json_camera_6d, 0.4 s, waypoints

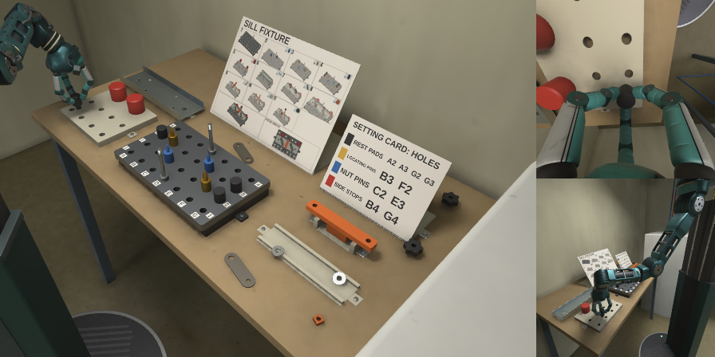R -563 -241 1330, -1 76 66, -98 11 -14, 22, tips 0 -19 152, 17 10 152, -17 10 152. Base. Camera 776, 1 -76 -66
{"arm": {"position": [-0.563, -0.241, 1.330], "rotation": [0.177, 0.646, -0.742, -0.984, 0.111, -0.138], "gripper": 0.022, "thumb": [0.000, -0.019, 0.152], "index": [0.017, 0.010, 0.152], "middle": [-0.017, 0.010, 0.152]}, "base": [0.000, 0.000, 0.000]}

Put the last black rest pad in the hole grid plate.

{"arm": {"position": [-0.475, -0.206, 1.276], "rotation": [0.026, 0.645, -0.764, -1.000, 0.016, -0.021], "gripper": 0.007, "thumb": [0.000, -0.005, 0.145], "index": [-0.003, -0.002, 0.140], "middle": [0.001, 0.000, 0.141]}, "base": [0.000, 0.000, 0.000]}
